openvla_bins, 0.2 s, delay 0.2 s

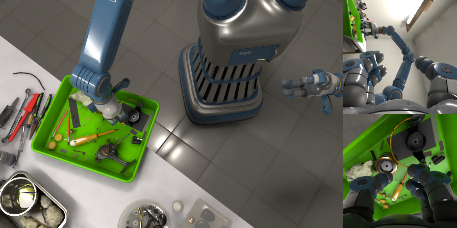R -191 -14 845, 0 31 95, 61 75 -25, 21, tips 0 -23 116, 15 21 117, -15 21 117. L 353 -83 750, -93 2 -36, 35 -18 -92, 50, tips 0 37 116, 15 -35 117, -15 -35 117. Camera 901, 0 -31 -95

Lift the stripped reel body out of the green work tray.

130 145 123 128 113 81 48 128 128 128 128 128 128 128 128 128 128 128 128 128 128 128 112 128 128 128 128 128 128 128 128 128
